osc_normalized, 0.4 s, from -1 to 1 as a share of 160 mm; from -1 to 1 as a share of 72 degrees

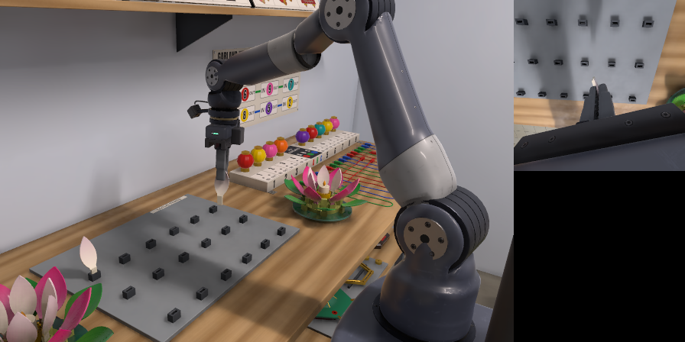R 549 -70 174, -2 6 -100, 34 -94 -7, 3. Base. Camera -26 664 525, 51 -79 -34, -83 -56 4

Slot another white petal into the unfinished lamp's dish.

[-0.251, -0.466, 0.066, 0.002, 0.002, -0.399, 1.00, 0.000, 0.000, 0.000]
